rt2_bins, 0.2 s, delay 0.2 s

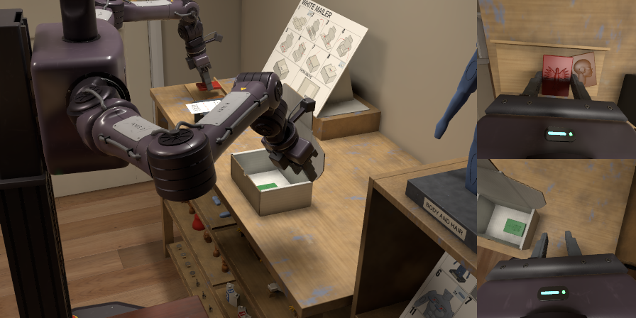R 502 -204 173, 51 25 -82, 46 -89 1, 34. L 463 662 56, 27 1 -96, 5 -100 0, 55. Base. Camera 63 -1281 829, 23 85 -48, 97 -25 1

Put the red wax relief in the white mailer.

0 128 128 128 128 128 128 177 128 83 142 128 127 95 133 128 128 128
